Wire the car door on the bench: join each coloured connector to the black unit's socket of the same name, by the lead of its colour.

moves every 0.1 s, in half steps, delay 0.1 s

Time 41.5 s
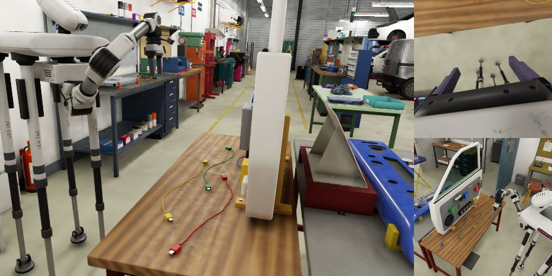C517 R444540621508600496487497401110e407524550

hold
B503501505
B511505516
B521511532
B531517548
B538521560
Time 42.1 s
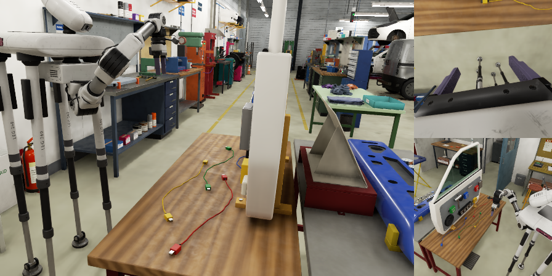C517 R451540628509600497493497400110e415524553

B542523567
B543523569
B542523566
B538521560
B531517549
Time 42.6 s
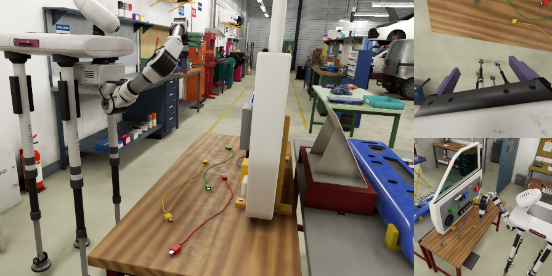C517 R475540662509600499517497402110e457524579

B521511535
B511505518
hold
hold
hold
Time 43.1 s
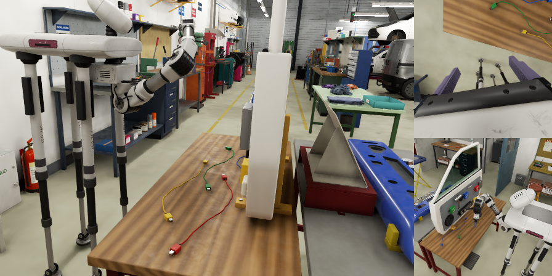C517 R481540675509600499526497403110e474524595

hold
hold
hold
R508514486501508496497
R519530472502516491489
R531544456503526487500
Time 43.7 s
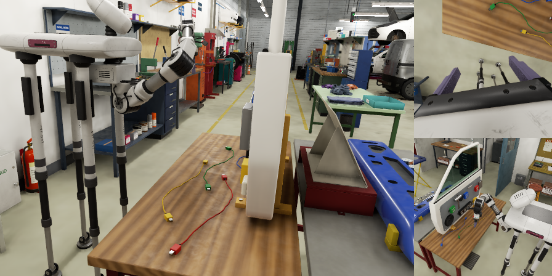C517 R482542673511599499522497403110e474524593

R537554448504532485481
R539560442502534484500
R541562440501534483493
R542562442498534483500e475528448
R542560442498534483494e475526453
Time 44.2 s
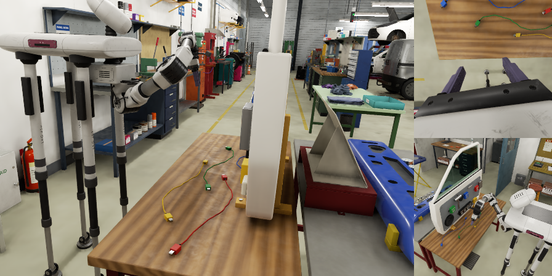C517 R493557659524597496493498400084e468531578

R541562440498534483500e474524458
R541560440496536482495
R541562440495536484500
R541560440493534482496
R541560440492534484500
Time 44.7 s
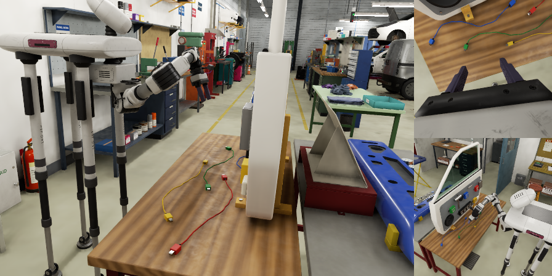C517 R504574644535592484462498408069e461536568

R541560440492534484496
R541562440491534486500
R538562441491534486500
R538560441488534486500e508512499
R539560439488534486496
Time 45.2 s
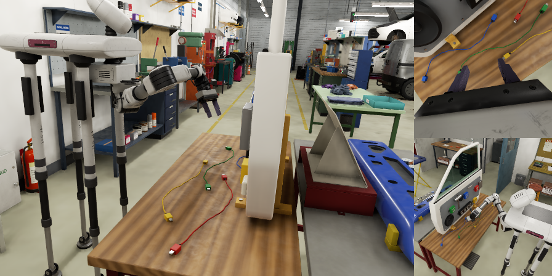C517 R515590628540585465435499424065e458538564

R541560440487534487500
R538560441489534489500
R537560442486534489500
R537560442486534489500
R538560441485534491500
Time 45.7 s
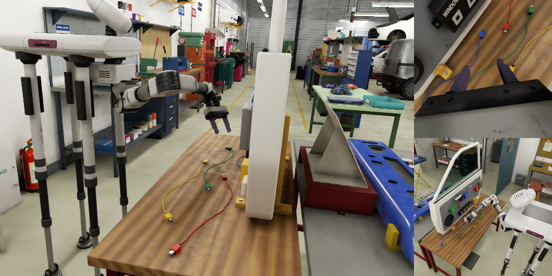C517 R526606612534575444415500448061e464542566

R536560440485534493500
R536558440485534493500
R535556441485534493500e538528529
R530550448485532496500e536512535
R525540454487526497500
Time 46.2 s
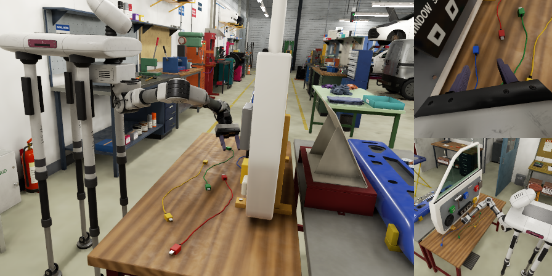C517 R535622597518564426403500477061e473551572

R519530462491516498500
R512522471
R507510485
hold
hold
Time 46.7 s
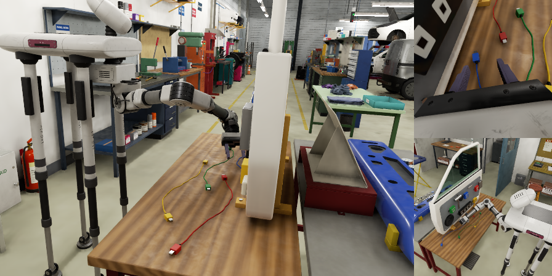C517 R539627589511560421401500487061e477554575

hold
R507508485
R513516467500502500500
R515528454
R514534453
R509534459
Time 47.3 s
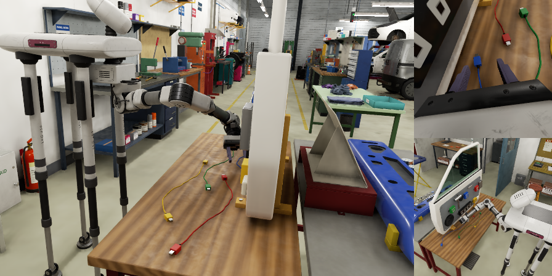C517 R542630584510560421401500488061e476556574

R506530469501500498500
R501524478
R501520483
R500512490
R501504496
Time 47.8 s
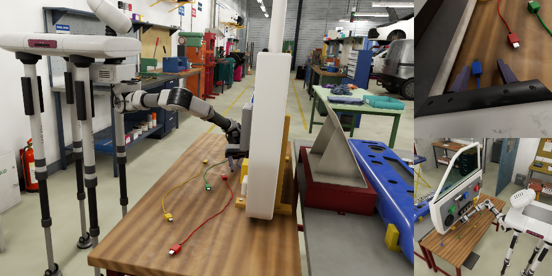C517 R543638576510561421401501488061e475560571

hold
R500498500500500500460
R500500500500500500460
R500500500500500500460
hold
R500500500500500500460
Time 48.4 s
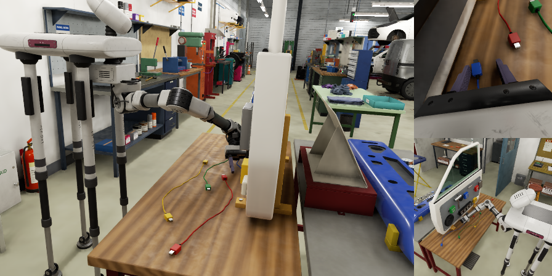C517 R543638575510561421401501488050e475560571

R500500500500500500460
R500500500500500500472
hold
R499498502
R489486504
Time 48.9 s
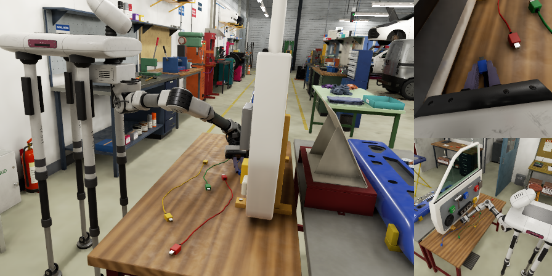C517 R543638575510561421401501488019e475560571

R478476506500498500500
R474472508500492500500
R480476510499484502500
R486474512499474502500
R491472515500466500500
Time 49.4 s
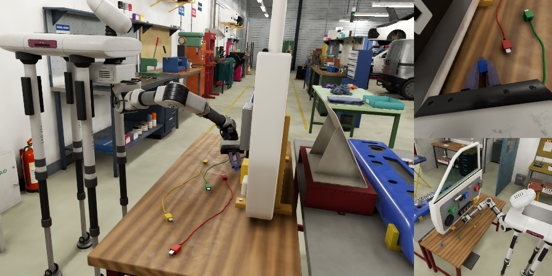C517 R538633577517560422402500480019e471555568

R495470516500462500500
R501470518500462500500e461472478
R504470518502464501500e458490470
R505470516502464501500e452502463
R505468516500462500500e449508461
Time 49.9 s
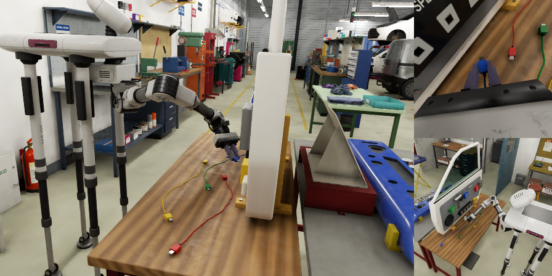C517 R538625582541561432414500449019e461547562

R507466518498462499500e450494469
R505466519498462499500e449494471
R504466518500462500500e445502470
R504466518500462500500e442500471
R504464518500462500500e442504473
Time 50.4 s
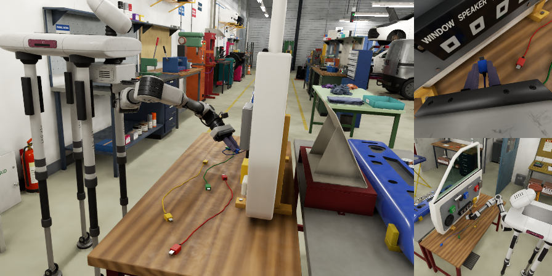C517 R539615587563561452440500420019e445547552

R503464520500464500500e444514472
R504466518500464500500
R506470515500464500500
R509474514500464500500
R514484508500472500500
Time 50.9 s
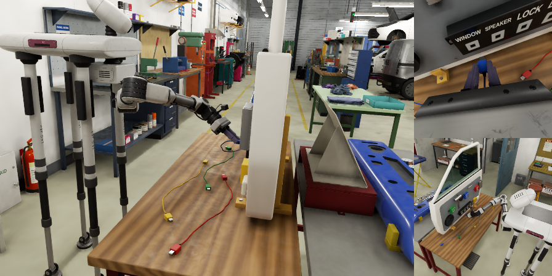C517 R540607591575561473466500406019e434547547

R520492500500480500500
R528498494
R530498493e515498504
R522500497e515498504
Re504498501
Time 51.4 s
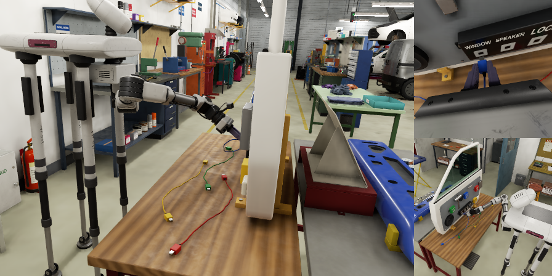C517 R546605591577561482477500403019e431547547

R500500500
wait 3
R503500500
R506502499500498500500
R508504499
R510502497
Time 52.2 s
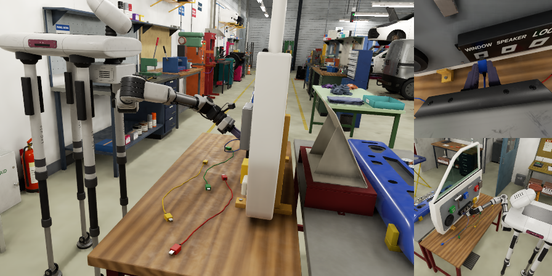C517 R547606591577561482478500402019e433547547

R512500497
R512500497
R512500497
R512500497
R516500495
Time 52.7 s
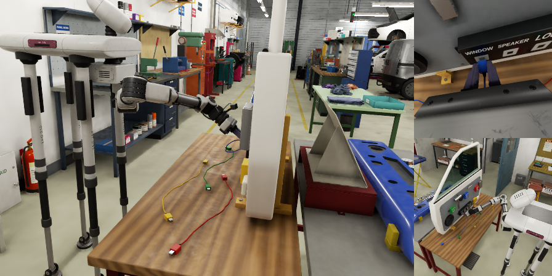C517 R550606590577561482478500402019e434547547

R516500495
R519500495
R525502494
R528502494
R525502494
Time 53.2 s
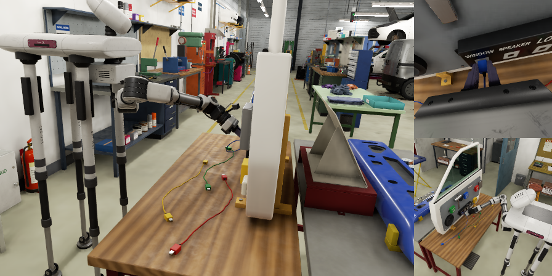C517 R551606590577562482478500403019e436547548

hold
R520500493
R516500495e506500502
R512500497
R507500498
R504500498
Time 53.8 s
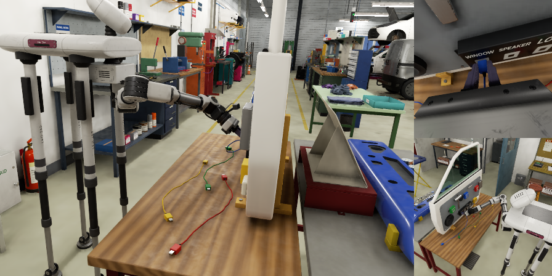C517 R551606590577562482478500403019e436547548

R500500500
R497500500
hold
hold
R500500500500500500513
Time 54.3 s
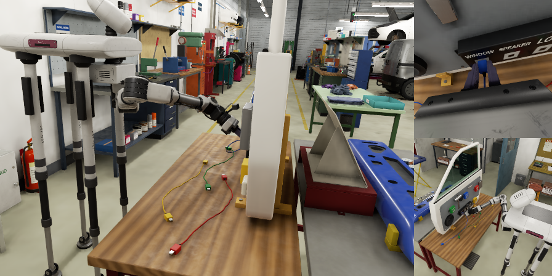C517 R551606590577561482478500403019e435547548

R499498502
R490482503e488502496
R478466503500502500500e477508490
R470466497502510501500e479500494
R467478484502520504500
R461498465502530507500
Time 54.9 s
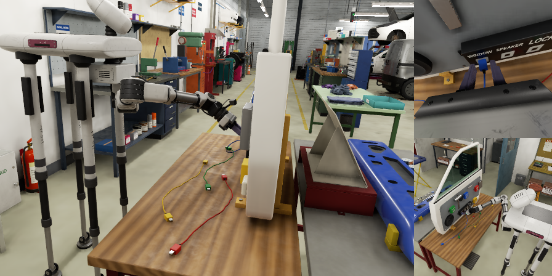C517 R547601590577561480475500403032e432548546

R455514447504536508500
R450526437504540508500
R450532437504540508500
R452534435504540508500e490500497
R450534434505540506500e485500496
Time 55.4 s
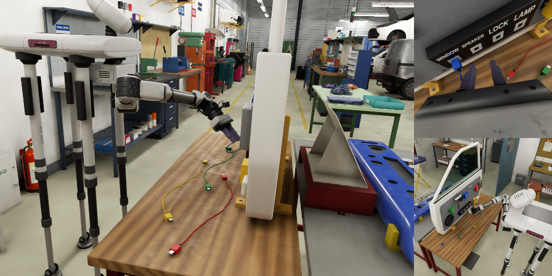C517 R536604577563567460446500416032e429547546

R448532433505540506500
R449532435507540508500
R449530435508538506500
R447530437506538505500
R447530437506540505500
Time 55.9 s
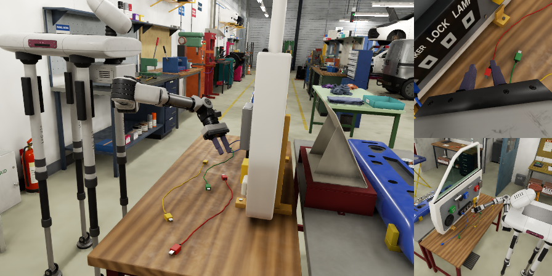C517 R523613559541573445420500440032e424549544

R449530438506540505500
R451532439508540503500
R453534443508538503500
R462536451508534503500
R474538462506530502500
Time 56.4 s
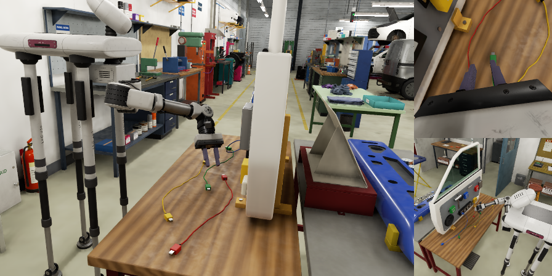C517 R509622541516578439403500475032e419555542

R487538477504520501500
R497534488
R499522494
hold
hold
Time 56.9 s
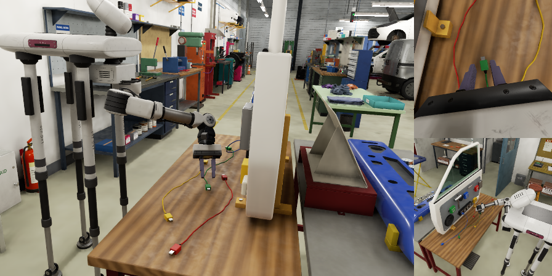C517 R507630537508580440401500486032e420559541

hold
R502518494
R503538487500502500500
R503546487
R502536491
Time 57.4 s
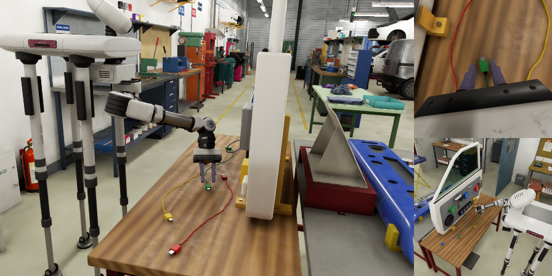C517 R507635535507580440401500487032e421561541

R500520497
R500508500
hold
R500500500501500498468
Re497492500
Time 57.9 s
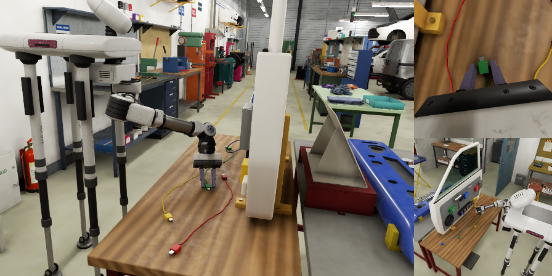C517 R507639534508580440401500487032e421564540

hold
hold
hold
hold
R500498500
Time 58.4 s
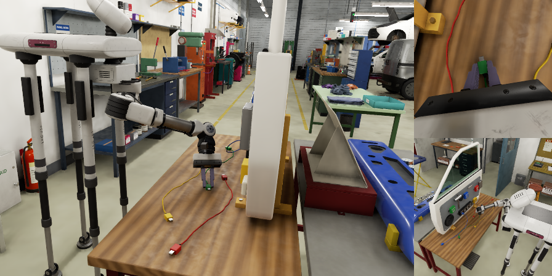C517 R507639534508580440401501487019e421563541

R500482500499498502500
R502464504499494502500
R509456512500484500500
R516458522500476500500
R526462532500468500500
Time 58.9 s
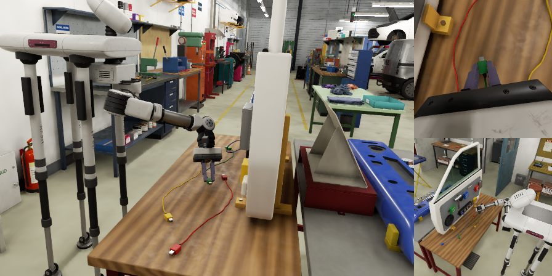C517 R508632536512580441402500480019e420559541

R533464543500462500500
R536468548500460500500
R537470551500462500500
R537470551501462498500
R537470551501460498500
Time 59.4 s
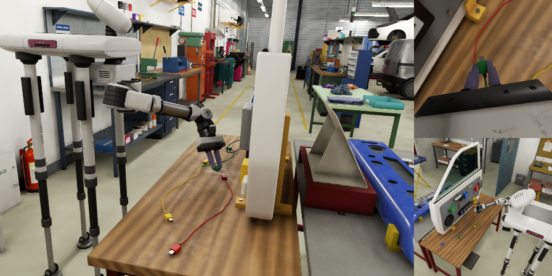C517 R517623548531580448414500448019e418554542

R535472552500460500500
R535470552500462500500
R535470552500462500500
R534468554500460500500
R534468554500460500500e506486505
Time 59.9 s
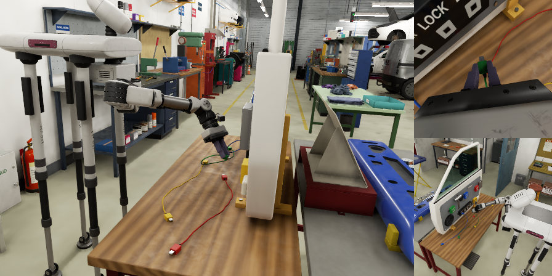C517 R527614563549579464441500419019e419550543

R535470552502460501500e506484505
R536470548502462501500
R537472544501462498500
R540478530501466498500
R541488516500474500500
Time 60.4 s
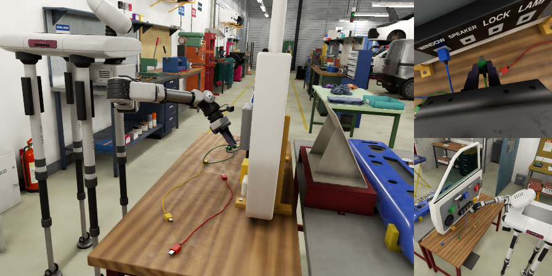C517 R535607575558580481469500405019e421548544

R540496503500486500500
R536500495
R524500495
R510500497500500500500
hold
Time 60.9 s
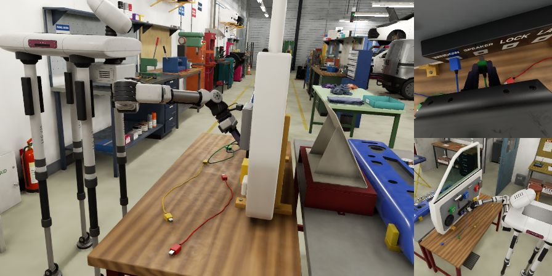C517 R543606576559580486477500403019e427550544

hold
hold
hold
R498500499
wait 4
R506498499
R508498499
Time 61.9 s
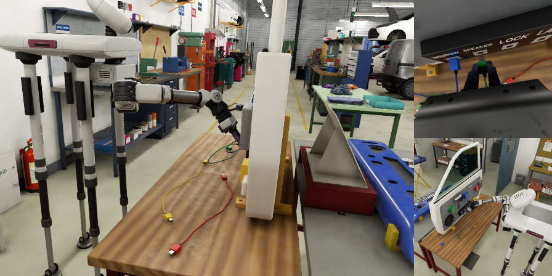C517 R544606575559580486477500403019e427550544

R511500499
R511500499
R512500497
R511500496
R512500497
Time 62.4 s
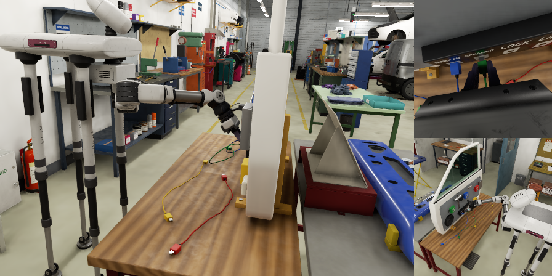C517 R546606575559580486477500403019e429550545

R515500497
R515500497
R519502495
R522502494
R525502494
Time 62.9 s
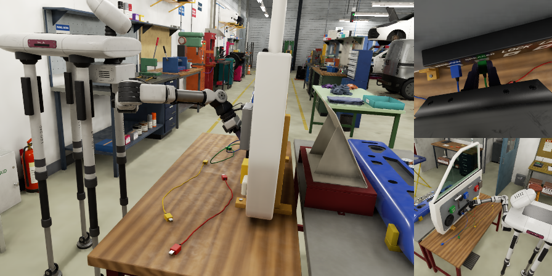C517 R548606574558581487477500403019e431551545

R522502494
hold
hold
R518502496
R512502497
R508502499
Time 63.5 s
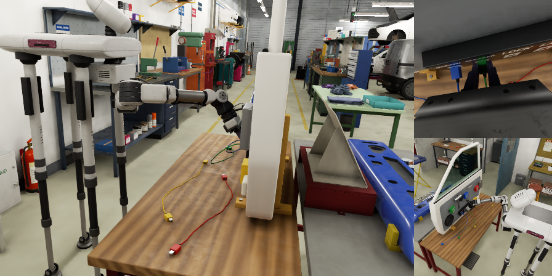C517 R548606574557581487477500403019e432551546

R503500500
R500500500
R499500502
hold
R499500502
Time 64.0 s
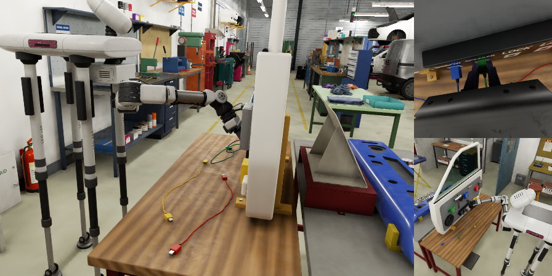C517 R548606574559580486477500403019e431551545

hold
R497500500500500500513
hold
R499500502
R494488501
R485472503
R479466504500494500500
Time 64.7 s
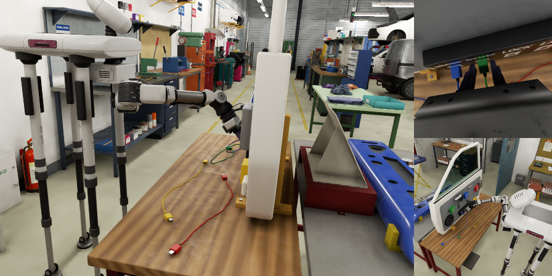C517 R548605575559580486477500403032e430550545

R482472504500486500507
R484486498500478500500
R481494495502468501505
R479502491502462501500
R479508489500460500505
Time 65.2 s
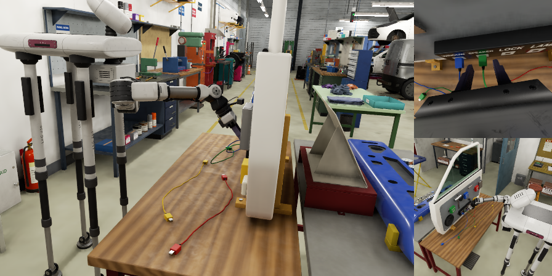C517 R542599574560580498496500400044e421552543

R480512490500458500500
R480516490500458500504
R480518487500460500500
R480520487500460500504
R480520487500458500500
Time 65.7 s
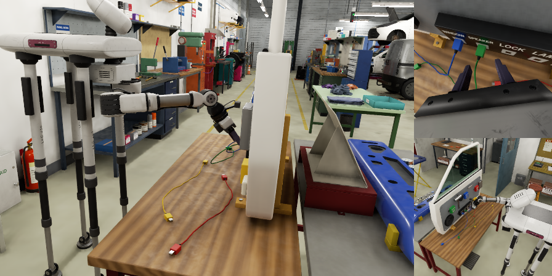C517 R537602571558580517529500404053e415562540

R479522489500458500500
R479522489500458500500
R480520487500460500505
R480522487499460502500
R479522489499458502500
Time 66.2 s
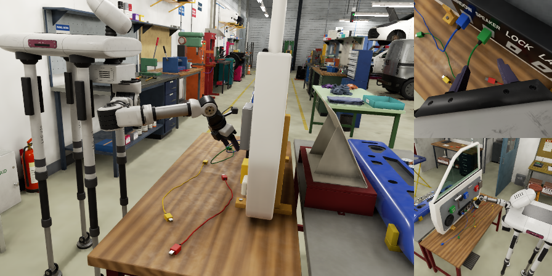C517 R532608568548579537561500421062e414574539

R477522487500458500500
R477522487500460500500
R476522489500460500500
R477522490500460500503
R477522487500460500500
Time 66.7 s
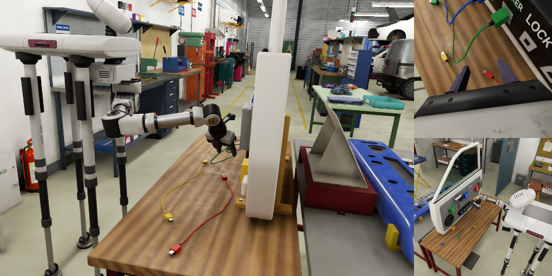C517 R526614565531580552586500448062e418581540

R479522489500460500500
R477524487500458500500
R479524489499458502500
R481526488499460502500
R485528491500460500500
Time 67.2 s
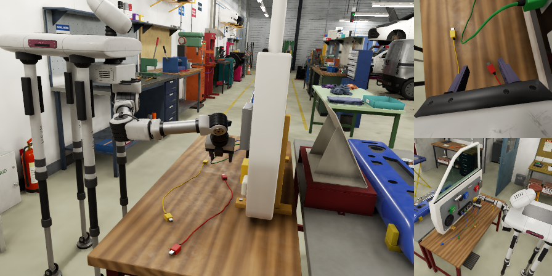C517 R520620561510580560599500483065e425584541

R489530491500464500500
R495530494500468500500
R502530497500478500500
R507530498500488500500
R507522500
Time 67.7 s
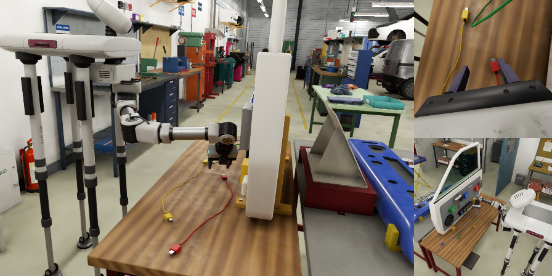C517 R518628559492580560599500514065e435586544

hold
hold
R500502500
R506510499498502499500
R510520500
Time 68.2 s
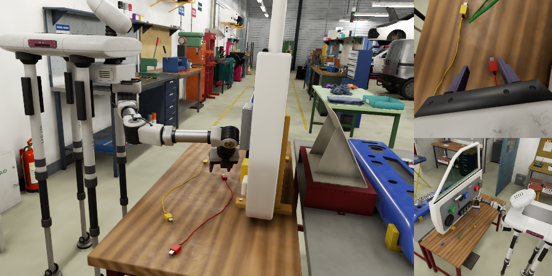C517 R519630559491580560599500515065e435587544

R507528500
R503532502
R500528503
R500522503
R500514500
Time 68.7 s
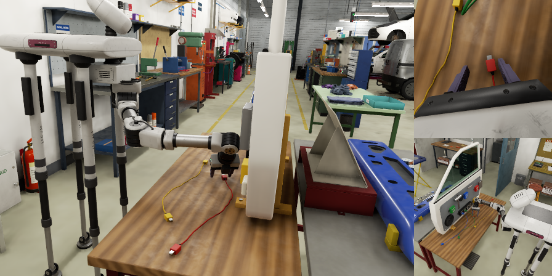C517 R520637560492580559599499514065e436590545

hold
hold
R500500500499500502460
R500500500499500502460
R500500500500500500460
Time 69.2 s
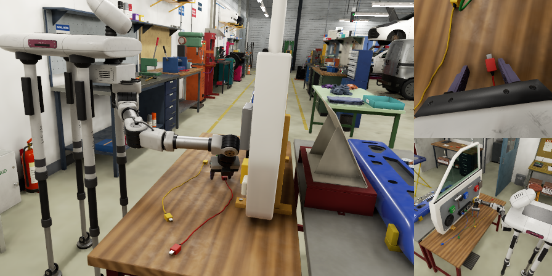C517 R520639560491580559599500514065e437590545

hold
R500498500500500500460
R500498500500500500462
hold
hold
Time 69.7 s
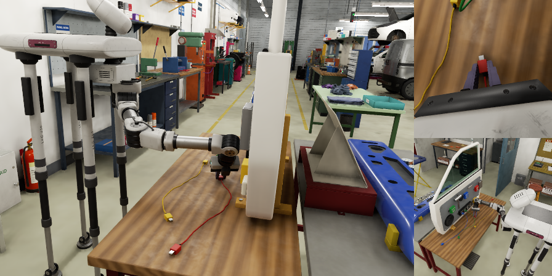C517 R520638560492580559599500514019e437590545

R500498500
R500486500
R500472500500504500500
R497468500500514500500
R496472502500524500500
